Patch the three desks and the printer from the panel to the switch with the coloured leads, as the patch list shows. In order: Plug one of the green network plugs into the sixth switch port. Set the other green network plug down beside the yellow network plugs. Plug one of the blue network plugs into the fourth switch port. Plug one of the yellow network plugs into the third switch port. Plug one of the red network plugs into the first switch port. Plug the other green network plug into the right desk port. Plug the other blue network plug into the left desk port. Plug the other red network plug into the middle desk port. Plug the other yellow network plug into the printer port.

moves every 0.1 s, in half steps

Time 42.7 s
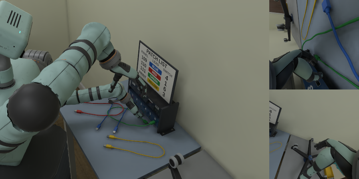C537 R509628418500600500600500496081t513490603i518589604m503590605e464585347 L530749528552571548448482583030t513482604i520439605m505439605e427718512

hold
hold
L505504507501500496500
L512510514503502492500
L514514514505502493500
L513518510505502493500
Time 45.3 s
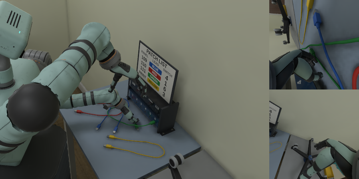C537 R509628418500600500600500496081t513490603i518589604m503590605e464585347 L524754524554569548448482583030t513482604i521439605m505439605e420720508

L511448496487482516500i499500500
L508452487483466517500
L506466479481452515500e543512446
L504474474480444511500e535510445
L504478476481440507500e527502472
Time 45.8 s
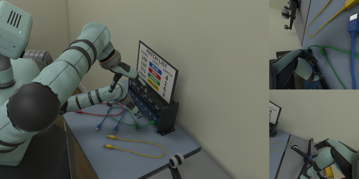C537 R509628418500600500600500496081t513490603i518589604m503590605e464585347 L526745520526583549424486563030t513482604i520439605m505439605e430721500

L504484478481440505500e521498493
L503488480481442503500e522496500
L505490483480442501500e522496502
L505492485480442499500e524496492
L504494487480442497500e522496489
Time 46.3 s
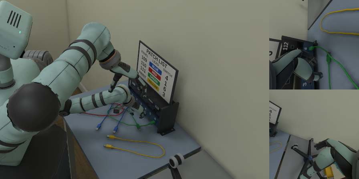C537 R509628418500600500600500496081t513490603i518589604m503590605e464585347 L527743515498592540401492515030t513482604i520439605m505439605e436721499

L507496485481442495500e521496497
L506498487481442491500e518496499
L506500489482442489500e517498493
L506500491484444489500e515496496
L505502493486450488500e513496494
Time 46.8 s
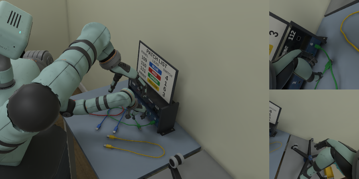C537 R509628418500600500600500496081t513490603i518589604m503590605e464585347 L528743511489598519407497462030t513482604i520439605m505439605e440720497

L503500494490462488500e509498497
L501500494495476493500e507498505
L500498498498488498500
hold
hold
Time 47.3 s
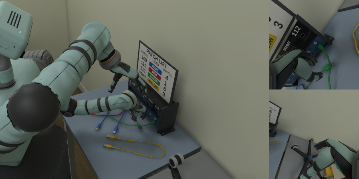C537 R509628418500600500600500496081t513490603i518589604m503590605e464585347 L530744511492599512417500444030t513482604i520439605m505439605e442719497

hold
hold
hold
L500506498500508498500t500498500i500503500m500503500
L505514497500514498500t500496500i500502500m500503499
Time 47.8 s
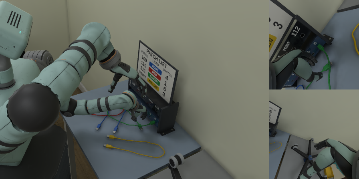C537 R509628418500600500600500496081t513490603i518589604m503590605e464585347 L530745510493599512416500446030t513482604i520439605m505439606e441719498

L507522497498520500500t501485496i500508498m500508497
L509528497498524500500t499498500i500502500m500502500
L507534497500520500500t500491498i500505499m500505499
L503538496500512498500t499505502i500498501m500498502
L498530498498506498500m500498501
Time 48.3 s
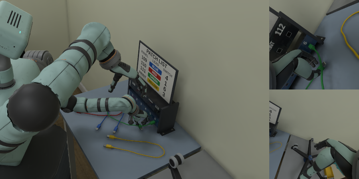C537 R509628418500600500600500496081t513490603i518589604m503590605e464585347 L532753510494599513408500460015t513473603i520445605m506445604e439718504

L496516497
L496506497500500500500
hold
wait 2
Lt500495500i500505500m500505500
hold
